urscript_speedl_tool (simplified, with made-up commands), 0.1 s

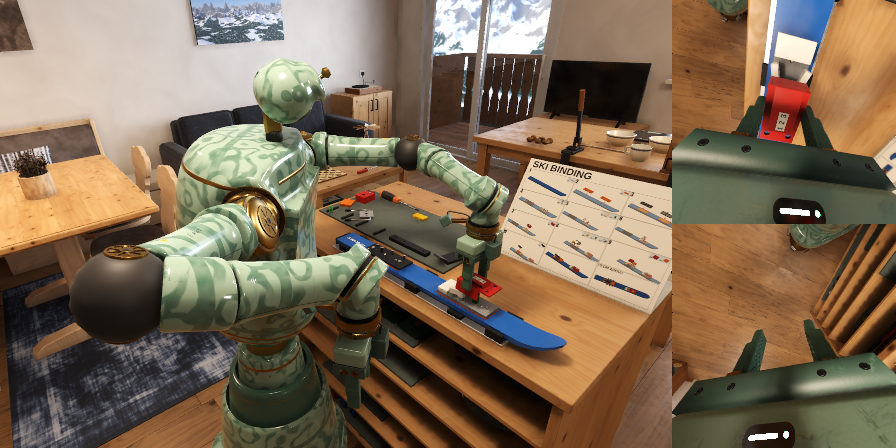R 15 524 478, 0 100 0, 29 0 96, 54. L 303 552 800, -1 100 0, 79 1 61, 49. Base. Camera 653, -2 44 90, 100 4 0

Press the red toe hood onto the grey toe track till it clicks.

right: speedl(in_tool([0.000, 0.000, 0.000, 0.00, 0.00, 0.00]), a=5)
right: rq_move(130)
left: speedl(in_tool([0.000, 0.000, 0.000, 0.00, 0.00, 0.00]), a=5)
left: rq_move(164)
set_base([0.000, 0.000, 0.00])
